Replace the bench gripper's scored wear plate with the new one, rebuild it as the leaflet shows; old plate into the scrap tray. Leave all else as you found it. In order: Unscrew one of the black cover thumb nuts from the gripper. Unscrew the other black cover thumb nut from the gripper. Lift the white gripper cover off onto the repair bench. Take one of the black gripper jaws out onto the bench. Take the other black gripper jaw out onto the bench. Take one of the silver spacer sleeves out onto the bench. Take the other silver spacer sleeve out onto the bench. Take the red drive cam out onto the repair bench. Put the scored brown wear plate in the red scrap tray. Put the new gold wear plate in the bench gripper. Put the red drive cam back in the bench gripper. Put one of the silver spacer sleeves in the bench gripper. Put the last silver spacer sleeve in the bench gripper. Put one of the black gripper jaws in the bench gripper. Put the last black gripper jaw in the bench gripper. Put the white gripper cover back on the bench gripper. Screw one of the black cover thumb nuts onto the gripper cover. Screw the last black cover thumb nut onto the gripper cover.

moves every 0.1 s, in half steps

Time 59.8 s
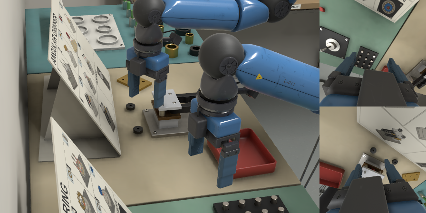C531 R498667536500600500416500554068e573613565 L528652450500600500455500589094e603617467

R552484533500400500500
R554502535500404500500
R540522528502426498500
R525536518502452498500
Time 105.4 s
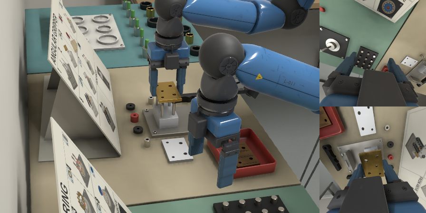C531 R510667544500600500402500478058e584618570 L528652450500600500455500589094e603617467

R502508502
R502510502
R502510500
R500510500
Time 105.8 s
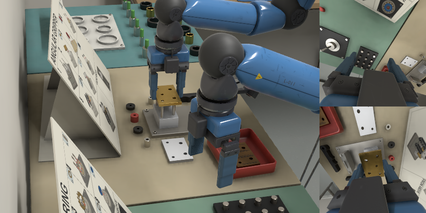C531 R510670544500600500402500478058e585619570 L528652450500600500455500589094e603617467

R500508500
R502506500
hold
R502502500500500500500
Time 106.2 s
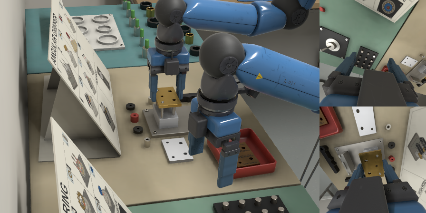C531 R510671544500600500402500478058e585619570 L528652450500600500455500589094e603617467

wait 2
R502500500
R502498500
R502498500
R500500500
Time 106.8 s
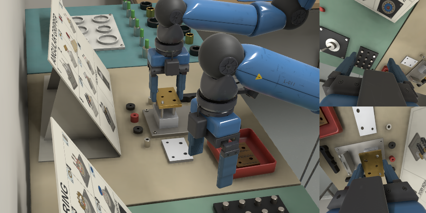C531 R510671544500600500402500478058e585619570 L528652450500600500455500589094e603617467

hold
hold
hold
R500506500
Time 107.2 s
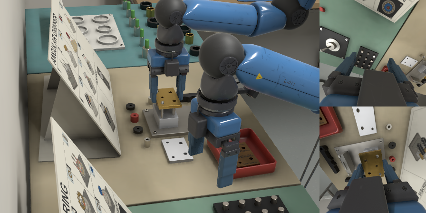C531 R510671544500600500402500478058e585619570 L528652450500600500455500589094e603617467

R500516500
R500520500
R500520500
R502518500
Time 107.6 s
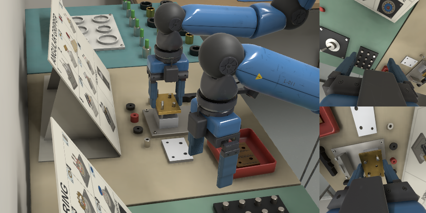C531 R510676544500600500402500478058e585619570 L528652450500600500455500589094e603617467

R502518500
R500514500
R500506500
R500500500
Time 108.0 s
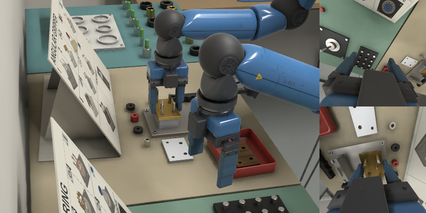C531 R510680544500600500402500478058e585619570 L528652450500600500455500589094e603617467

hold
hold
R500500500500500500515
R500500500500500500510
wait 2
